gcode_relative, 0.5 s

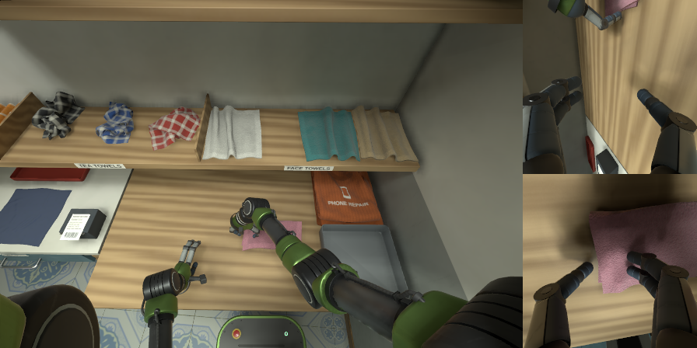R 493 63 31, 0 -12 -99, 0 -99 12, 48, tips 0 -33 146, 12 32 146, -12 32 147. L 370 241 137, 80 -12 -58, -58 9 -81, 78, tips 0 49 145, 12 -47 146, -12 -47 146. Base. Head 0 54. Camera 105 1 1013, 58 0 -81, 0 -100 0

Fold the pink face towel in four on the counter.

T1 G91 G1 X-0.3 Y0.1 Z-1.8 A0.2 B0.2 C-0.2 S47.2
T2 G91 G1 X0.0 Y0.0 Z0.0 A0.0 B0.0 C0.0 S79.0
